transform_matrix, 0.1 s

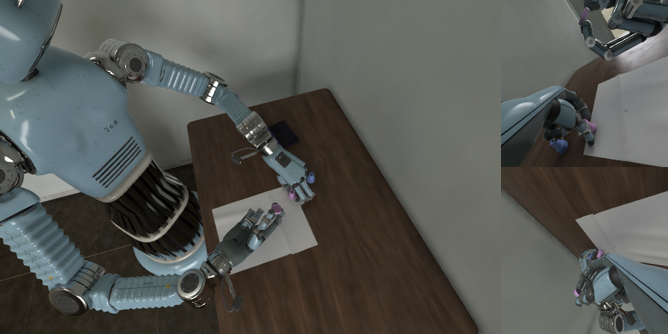R 557 82 920, 22 67 71, 8 71 -70, 16, tips 16 72 127, 26 104 128, 7 105 128, -10 65 58, -22 63 51. L 549 219 779, 0 0 -100, -98 17 0, 37, tips 16 -63 127, 25 -116 128, 7 -116 127, -10 -63 72, -21 -61 63. Camera 682 -129 1523, -34 42 -84, 86 51 -9
right matrix: 0.973 0.083 0.216 0.557 -0.210 0.710 0.672 0.082 -0.098 -0.699 0.708 0.920; gripper: 0.016; thumb: 0.016 0.072 0.127; index: 0.026 0.104 0.128; middle: 0.007 0.105 0.128; ring: -0.010 0.065 0.058; little: -0.022 0.063 0.051
left matrix: -0.173 -0.985 -0.001 0.549 -0.985 0.173 -0.001 0.219 0.001 0.001 -1.000 0.779; gripper: 0.037; thumb: 0.016 -0.063 0.127; index: 0.025 -0.116 0.128; middle: 0.007 -0.116 0.127; ring: -0.010 -0.063 0.072; little: -0.021 -0.061 0.063

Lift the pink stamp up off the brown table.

right matrix: 0.973 0.083 0.216 0.558 -0.209 0.710 0.672 0.082 -0.098 -0.699 0.708 0.920; gripper: 0.001; thumb: 0.017 0.079 0.124; index: 0.025 0.100 0.127; middle: 0.007 0.099 0.126; ring: -0.010 0.065 0.057; little: -0.021 0.062 0.051
left matrix: -0.172 -0.985 -0.001 0.549 -0.985 0.172 -0.001 0.219 0.001 0.001 -1.000 0.779; gripper: 0.034; thumb: 0.016 -0.065 0.127; index: 0.025 -0.113 0.128; middle: 0.007 -0.113 0.127; little: -0.020 -0.061 0.062
